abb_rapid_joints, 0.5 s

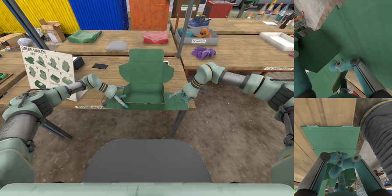R joints 79 47 -93 92 -108 79 51, 525 -217 841, 1 30 -95, -85 50 15, 56, tips 0 7 134, -18 -10 95, -73 35 148. L joints 68 38 -89 64 -68 68 74, 569 146 805, -2 -74 -67, 2 67 -74, 142, tips 0 -27 116, 93 -52 131, -93 -49 134. Torso joints 348. Base. Head 0 50. Camera 102 -2 1378, 64 0 -77, 0 -100 0
T_ROB_R: MoveAbsJ [79.5,46.7,-92.6,91.8,-108.0,79.5,51.2], vmax, fine, tool0;
T_ROB_R: g_MoveTo 56.0;
T_ROB_R: Set_thumb [0.0,6.5,134.0];
T_ROB_R: Set_index [-18.1,-9.9,95.2];
T_ROB_R: Set_middle [-72.9,35.2,147.9];
T_ROB_L: MoveAbsJ [68.1,38.0,-88.7,64.2,-68.1,68.4,74.2], vmax, fine, tool0;
T_ROB_L: g_MoveTo 142.1;
T_ROB_L: Set_thumb [0.0,-26.9,115.9];
T_ROB_L: Set_index [93.3,-52.3,130.8];
T_ROB_L: Set_middle [-92.7,-49.3,134.1];
Set_torso [348.3];
Set_base [0.0,0.0,0.0];
Set_head [0.1,49.9];

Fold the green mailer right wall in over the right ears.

T_ROB_R: MoveAbsJ [78.6,48.8,-92.0,94.6,-108.4,78.4,54.6], vmax, fine, tool0;
T_ROB_R: g_MoveTo 56.4;
T_ROB_R: Set_thumb [0.0,6.2,134.6];
T_ROB_R: Set_index [-17.8,-10.0,95.4];
T_ROB_R: Set_middle [-73.2,35.5,147.8];
T_ROB_L: MoveAbsJ [67.6,37.7,-88.6,63.7,-67.9,68.5,73.4], vmax, fine, tool0;
T_ROB_L: g_MoveTo 128.3;
T_ROB_L: Set_thumb [0.0,-24.4,118.3];
T_ROB_L: Set_index [92.6,-53.2,130.7];
T_ROB_L: Set_middle [-89.2,-50.4,136.5];
